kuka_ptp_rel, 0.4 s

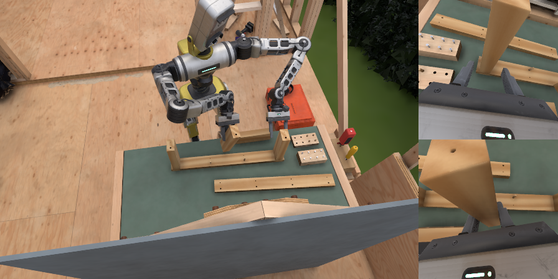R joints 104 7 -111 119 63 -94 118, 398 -25 158, 61 -21 -76, -12 -98 18, 38. L joints 90 71 -112 127 26 -40 70, 479 222 139, 74 -26 -62, -33 -94 0, 62. Torso joints 472. Base. Camera 1036 -355 1317, -49 17 -85, 39 92 -4

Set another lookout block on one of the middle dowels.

R: PTP_REL {A1 -2.77, A2 -8.37, A3 -1.06, A4 -6.93, A5 -6.37, A6 -5.97, A7 13.73}
R: GRIP(21.5)
L: PTP_REL {A1 0.01, A2 -0.02, A3 0.00, A4 0.02, A5 -0.01, A6 -0.05, A7 0.02}
